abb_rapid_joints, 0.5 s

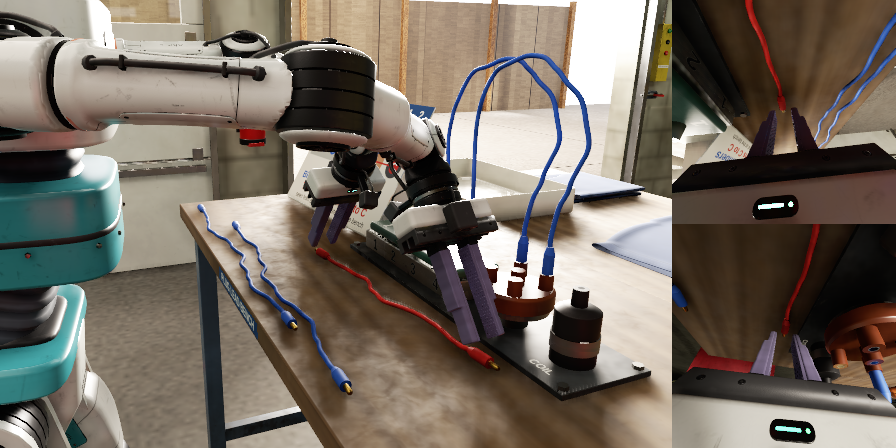R joints 89 24 -106 76 -113 98 -47, 562 -282 44, 11 -57 -82, 98 19 0, 28. L joints 94 3 -115 68 -86 102 -16, 479 143 43, -11 56 -82, -98 -19 0, 28. Torso joints 375. Base. Camera 190 -866 380, 28 92 -28, 96 -30 0
T_ROB_R: MoveAbsJ [88.7,24.2,-105.8,76.5,-113.4,97.9,-46.8], vmax, fine, tool0;
T_ROB_R: g_MoveTo 28.3;
T_ROB_L: MoveAbsJ [93.7,2.7,-115.1,68.5,-86.2,102.2,-15.8], vmax, fine, tool0;
T_ROB_L: g_MoveTo 27.6;
Set_torso [375.3];
Set_base [0.0,0.0,0.0];

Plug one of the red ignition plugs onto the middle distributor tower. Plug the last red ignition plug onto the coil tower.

T_ROB_R: MoveAbsJ [85.8,23.3,-106.9,74.6,-115.1,95.0,-46.3], vmax, fine, tool0;
T_ROB_L: MoveAbsJ [90.4,1.7,-116.5,66.1,-87.9,99.7,-16.0], vmax, fine, tool0;
Set_base [-0.1,0.0,0.0];
